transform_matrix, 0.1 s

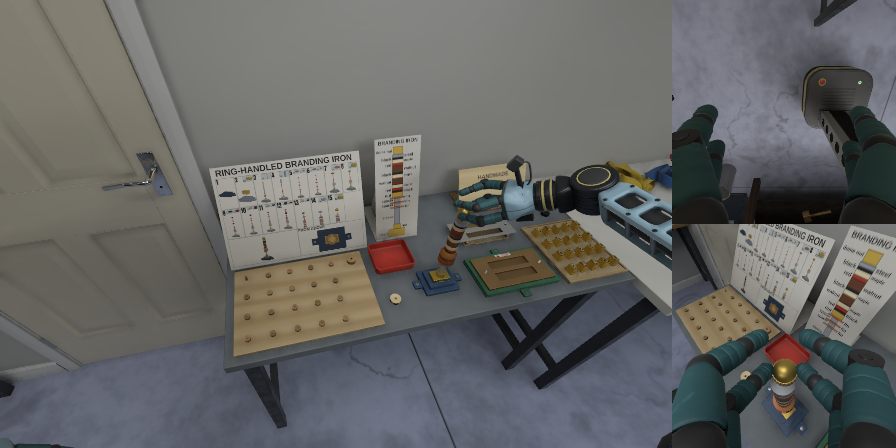R 572 -403 1074, 56 64 -52, 75 -66 -1, 26, tips 19 -21 131, 19 21 131, -19 19 133, -19 -18 133. L 251 369 1009, 0 0 -100, 0 -100 0, 112, tips 19 66 131, 19 -66 131, -19 -66 131, -19 66 131. Base. Head -12 45. Camera 132 -17 1523, 69 -15 -71, -21 -98 0
right matrix: 0.346 0.750 0.564 0.572 0.385 -0.661 0.644 -0.403 0.856 -0.006 -0.518 1.074; gripper: 0.026; thumb: 0.019 -0.021 0.131; index: 0.019 0.021 0.131; middle: -0.019 0.019 0.133; ring: -0.019 -0.018 0.133
left matrix: 1.000 0.000 -0.002 0.251 0.000 -1.000 -0.001 0.369 -0.002 0.001 -1.000 1.009; gripper: 0.112; thumb: 0.019 0.066 0.131; index: 0.019 -0.066 0.131; middle: -0.019 -0.066 0.131; ring: -0.019 0.066 0.131
base: 0.000 0.000 0.000
head: -0.208 0.784

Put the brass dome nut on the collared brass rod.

right matrix: 0.346 0.750 0.564 0.571 0.385 -0.661 0.644 -0.404 0.856 -0.005 -0.518 1.072; middle: -0.019 0.006 0.128; ring: -0.019 -0.005 0.128
left matrix: 1.000 0.000 -0.001 0.251 0.000 -1.000 -0.001 0.369 -0.001 0.001 -1.000 1.009
